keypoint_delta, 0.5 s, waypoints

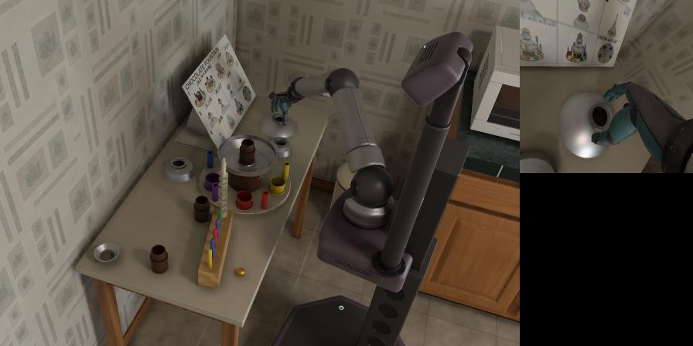R 171 1346 1836, 0 100 0, -38 0 92, 76, tips 15 2 124, 24 92 125, 7 92 125, -10 40 66, -21 39 59. Base. Camera 1398, 4 67 74, 100 -7 0

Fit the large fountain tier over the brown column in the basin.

R498508501499498507506500489t500505500i500495500m500495500r500500499l500500500
